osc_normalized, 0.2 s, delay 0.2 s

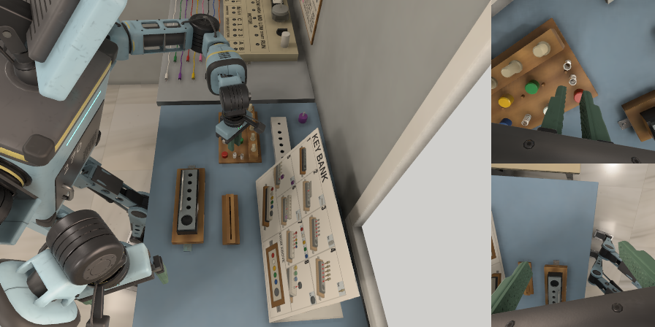R 394 -331 305, 0 -1 -100, -87 -50 0, 110. L 472 191 79, 0 0 -100, -51 -86 0, 19. Base. Camera 609 -436 920, -9 55 -83, 98 19 2

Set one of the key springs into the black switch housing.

[0.000, 0.000, 0.000, 0.000, 0.000, 0.000, -1.00, 0.004, 0.000, -0.023, 0.000, 0.000, 0.000, 0.65, 0.000, 0.000, 0.000]
